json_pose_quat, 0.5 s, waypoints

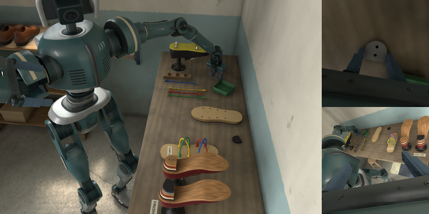R 306 -251 1344, 13 86 -50, 89 -32 -33, 110. L 169 811 797, -6 30 -95, 99 17 -1, 46. Base. Camera 987 -456 1809, -55 53 -65, 69 72 0
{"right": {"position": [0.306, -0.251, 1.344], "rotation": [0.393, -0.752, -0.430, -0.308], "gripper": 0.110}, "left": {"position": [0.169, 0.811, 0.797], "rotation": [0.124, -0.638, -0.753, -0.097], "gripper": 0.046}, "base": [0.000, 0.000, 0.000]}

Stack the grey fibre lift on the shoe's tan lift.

{"left": {"position": [0.190, 0.773, 0.865], "rotation": [0.124, -0.713, -0.686, -0.075], "gripper": 0.036}}
